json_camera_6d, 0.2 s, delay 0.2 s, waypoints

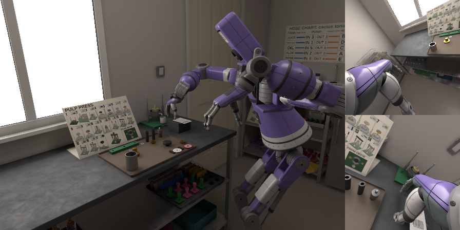R -3 7 1605, 3 95 30, -54 -23 81, 55, tips 15 12 124, 24 82 125, 7 82 125, -10 40 66. L 179 34 863, 3 96 29, 99 -6 10, 96, tips 15 12 123, 21 -106 124, 4 -106 125, -13 -107 122. Base. Camera 611, -3 -96 -29
{"right": {"position": [-0.003, 0.007, 1.605], "rotation": [-0.840, 0.184, -0.510, -0.541, -0.235, 0.807], "gripper": 0.055, "thumb": [0.015, 0.012, 0.124], "index": [0.024, 0.082, 0.125], "middle": [0.007, 0.082, 0.125], "ring": [-0.010, 0.040, 0.066]}, "left": {"position": [0.179, 0.034, 0.863], "rotation": [-0.110, -0.285, 0.952, 0.993, -0.065, 0.095], "gripper": 0.096, "thumb": [0.015, 0.012, 0.123], "index": [0.021, -0.106, 0.124], "middle": [0.004, -0.106, 0.125], "ring": [-0.013, -0.107, 0.122]}, "base": [0.000, 0.000, 0.000]}

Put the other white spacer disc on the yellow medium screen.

{"right": {"position": [0.009, 0.060, 1.516], "rotation": [-0.893, 0.160, -0.421, -0.448, -0.245, 0.860], "gripper": 0.055, "thumb": [0.015, 0.012, 0.124], "index": [0.024, 0.082, 0.125], "middle": [0.007, 0.082, 0.125], "ring": [-0.010, 0.040, 0.066]}, "left": {"position": [0.179, 0.034, 0.863], "rotation": [-0.109, -0.286, 0.952, 0.993, -0.064, 0.095], "gripper": 0.096, "thumb": [0.015, 0.012, 0.123], "index": [0.021, -0.106, 0.124], "middle": [0.004, -0.106, 0.125], "ring": [-0.013, -0.107, 0.122]}, "base": [0.000, 0.000, 0.000]}
